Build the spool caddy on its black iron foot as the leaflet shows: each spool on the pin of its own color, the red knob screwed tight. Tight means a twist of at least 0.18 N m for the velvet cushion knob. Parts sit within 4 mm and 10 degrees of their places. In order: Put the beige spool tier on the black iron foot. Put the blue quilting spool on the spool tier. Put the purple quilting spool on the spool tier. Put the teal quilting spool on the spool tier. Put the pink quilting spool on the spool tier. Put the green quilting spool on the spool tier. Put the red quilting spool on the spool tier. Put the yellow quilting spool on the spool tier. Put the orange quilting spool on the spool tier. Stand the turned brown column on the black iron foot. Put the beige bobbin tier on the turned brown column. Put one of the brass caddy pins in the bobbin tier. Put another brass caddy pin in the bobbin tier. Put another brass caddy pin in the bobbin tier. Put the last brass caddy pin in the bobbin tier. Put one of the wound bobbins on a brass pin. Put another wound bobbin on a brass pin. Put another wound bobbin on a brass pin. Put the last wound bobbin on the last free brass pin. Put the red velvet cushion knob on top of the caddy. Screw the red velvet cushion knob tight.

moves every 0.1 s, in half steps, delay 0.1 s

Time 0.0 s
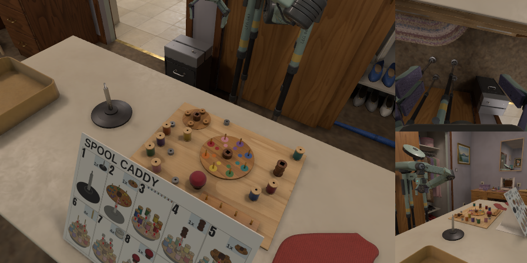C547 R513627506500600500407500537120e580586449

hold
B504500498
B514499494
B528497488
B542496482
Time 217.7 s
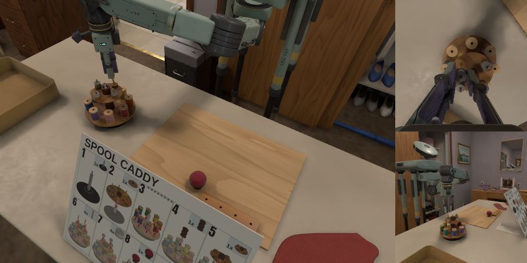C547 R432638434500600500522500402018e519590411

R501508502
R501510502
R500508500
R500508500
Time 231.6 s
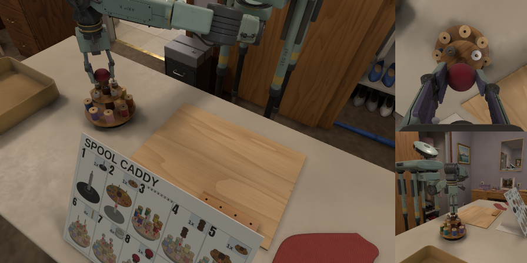C547 R428635426500600499594501534048e517585414

R497508500
R497506502
hold
R498508504
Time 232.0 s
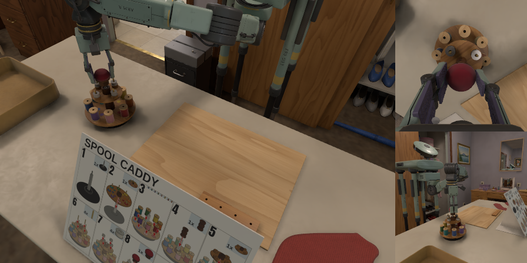C547 R427635426500600499594500534048e516585414

hold
R500508503
R503506500
R503508498
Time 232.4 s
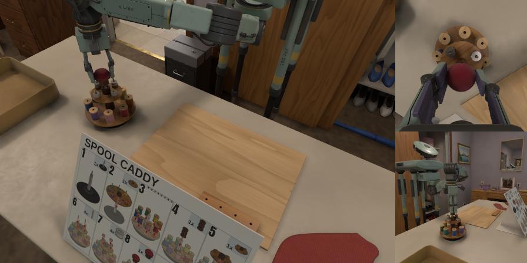C547 R427635427500600499594501534048e516585414

R505508497
hold
R500500500
R498502501
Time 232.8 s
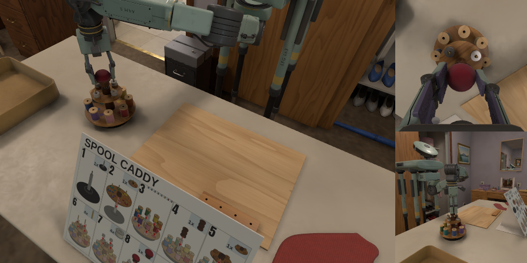C547 R428636426500600500594500534048e517585414

R498506501
R498508501
R500506500
R500506500
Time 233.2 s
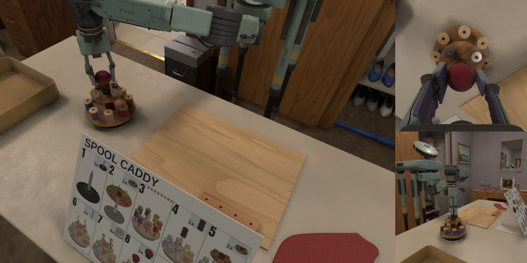C547 R428638427500600500594500533048e517586414

R500508500
R500508500
R500508500
R500510500
hold
R500510500502500499500
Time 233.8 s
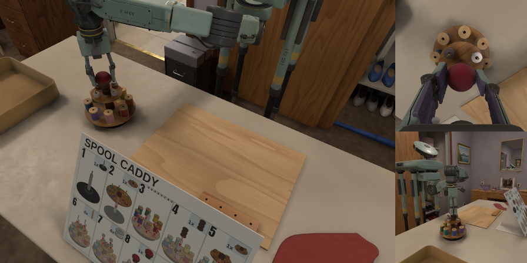C547 R428638427500600499594501534048e517586413

R500508500
hold
hold
R500500500500500500500
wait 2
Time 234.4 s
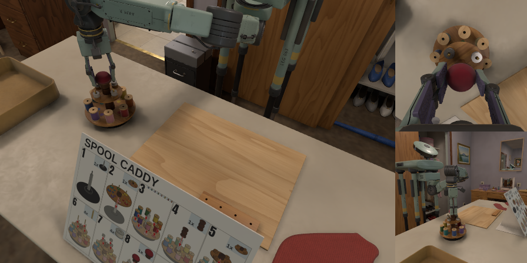C547 R428638427500600500594500534048e517586413

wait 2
R500500500500542500500
R500500500500586500500
R500500500500604500500
R500500500500602500500
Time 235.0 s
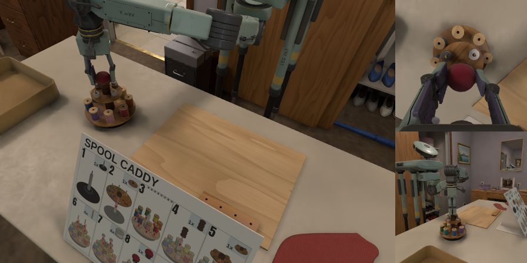C547 R428638427500600500600500493048e516589412

R498500501500602500500
R498500501500600500500
R498500501500602500500
R498500501500604500500
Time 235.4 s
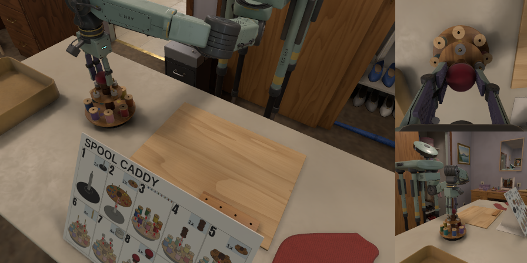C547 R428638426500600500568500426048e515593411

R498500501500602500500
R498500501500604500500
R498500501500602500500
R498500501500604500500
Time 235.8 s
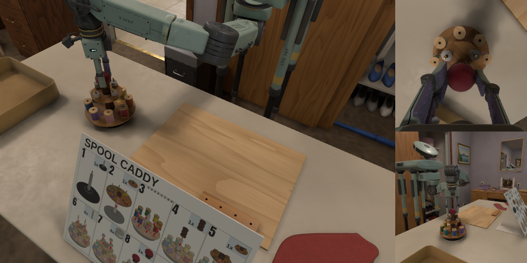C547 R428638426500600500498500400048e514597410

R498500501500604500500
R498500501500606500500e501496502
R498500501500602500500
R498500501500602500500
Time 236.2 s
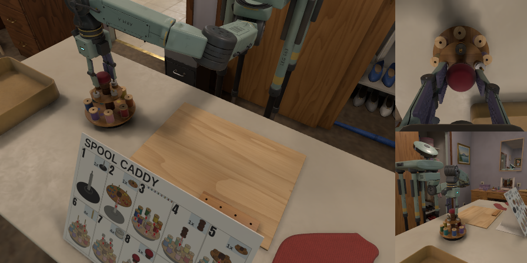C547 R428638426500600500428500431048e514598410

R498500501500602500500
R500500503500602500500e506490501
R500500503500604500500
R500500503500604500500
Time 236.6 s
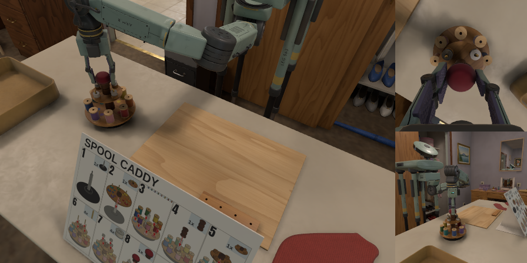C547 R428638426500600500400500500048e514598410

R500500503500602500500
R500500503500602500500e503494500
R501500502500604500500e504484502
R501500502500604500500
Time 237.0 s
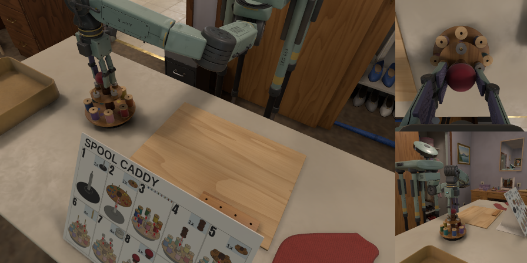C547 R427638426500600499427500569048e514598410

R501500502502604499500
R501500502502598499500
R501500502500562500500
R500500500500522500500
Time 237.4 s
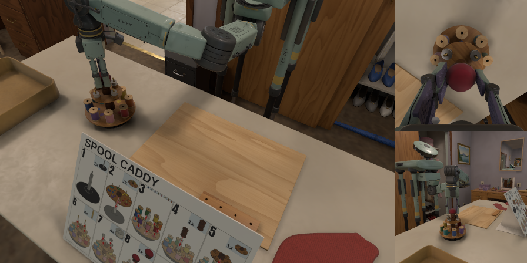C547 R427638426500600500491500600048e513600410

hold
hold
R500500500500500500511
hold
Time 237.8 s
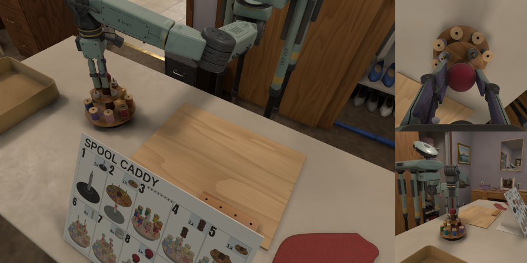C547 R427638426500600500495500600049e513600410

hold
hold
R500500500500492500500
R500500500500456500500
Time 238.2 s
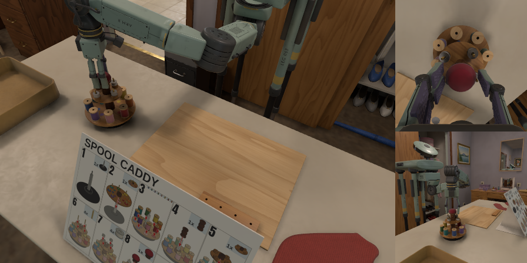C547 R427638426500600500493500600059e513600410

R500500500500416500500
R500500500500398500500
R500500500500394500500
R500500500500396500500
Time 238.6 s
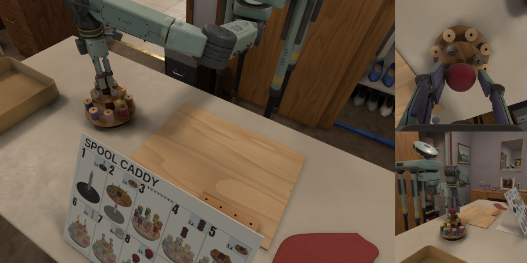C547 R427638427500600500425500566059e514597410

R500500500500394500500
R500500500501394502500
R502500499500394500500
R502500499500396500500
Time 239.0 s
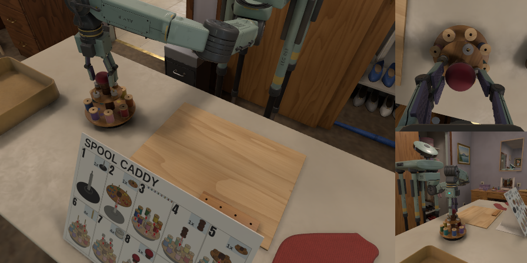C547 R427639426500600500400500502059e515593411

R500500500500396500500
R500500500500394500500e507472510
R500500500500396500500
R500498500500394500500e503496500
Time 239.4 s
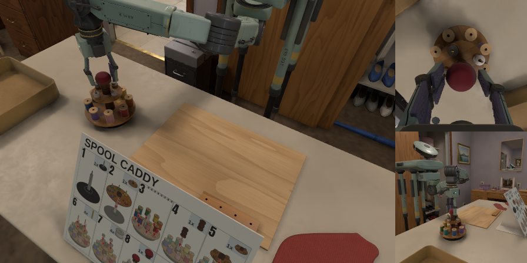C547 R427639426500600500428500431059e516588413

R500500500500396500500
R500502500500394500500
R500500500500396500500e500506497
R500498500500396500500
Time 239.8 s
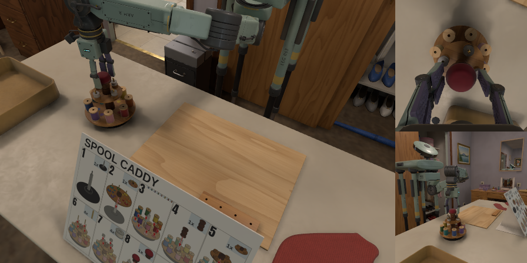C547 R428638427500600500497500400059e516588413

R500502500500392500500e501496502
R500500500498392501500e499506498
R500498500500394500500
R500500500500398500500e501496502
